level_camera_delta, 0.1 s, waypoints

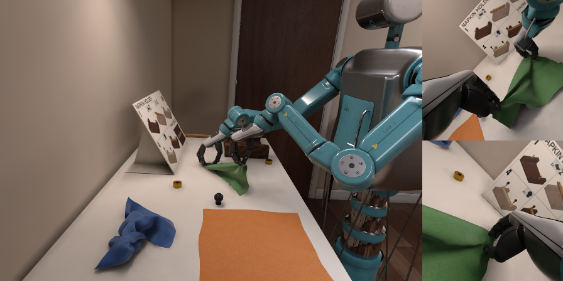R 19 420 1028, 3 100 0, -100 3 1, 25, tips 16 34 122, 21 71 124, 4 78 124. L 115 331 839, 0 100 0, 100 0 -9, 0, tips 14 -37 125, 19 -51 126, 3 -48 125. Base. Camera 436, 1 30 95, 100 -4 0

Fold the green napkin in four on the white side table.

R506482499500500500519t499483503i501507502m499498501 L500500500500500500501t503481493i501514494m501504498 B500500500
